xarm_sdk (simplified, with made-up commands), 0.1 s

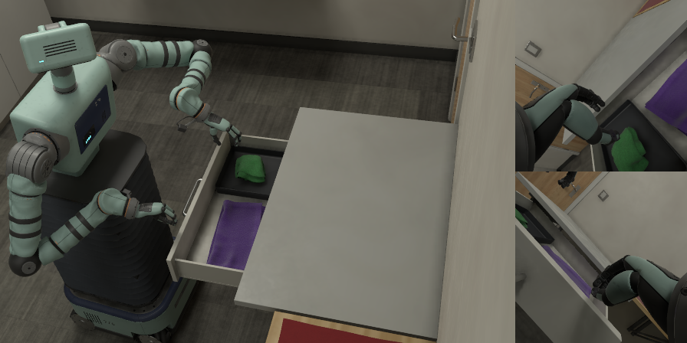R 364 -107 792, 49 12 -86, 84 20 51, 0, tips 13 35 102, 18 47 104, 3 48 104. L 448 184 878, 16 1 -99, -98 -9 -16, 48, tips 13 -9 104, 18 -70 105, 4 -69 105. Base. Camera 1181 -1141 2320, -30 62 -73, 94 34 -10
right.set_servo_cartesian([364.0, -106.7, 792.0, 149.7, 0.0, 103.3])
right.set_gripper_position(0)
right.move_thumb(13.1, 35.0, 102.1)
right.move_index(17.6, 46.9, 103.8)
right.move_middle(3.2, 48.3, 104.1)
left.set_servo_cartesian([448.5, 183.7, 877.6, -170.7, -0.2, -84.7])
left.set_gripper_position(507)
left.move_thumb(12.8, -8.8, 104.2)
left.move_index(17.9, -69.6, 105.4)
left.move_middle(3.5, -69.4, 105.5)
base.move(0.0, 0.0, 0.0)

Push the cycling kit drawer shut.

right.set_servo_cartesian([342.0, -102.7, 786.9, 144.0, 0.0, 104.1])
right.set_gripper_position(102)
right.move_thumb(12.2, 27.7, 104.5)
right.move_index(17.6, 50.6, 105.0)
right.move_middle(3.2, 49.8, 105.0)
left.set_servo_cartesian([447.2, 203.6, 889.8, -168.9, 0.2, -84.2])
left.set_gripper_position(509)
left.move_index(18.0, -70.1, 105.3)
left.move_middle(3.6, -69.6, 105.5)
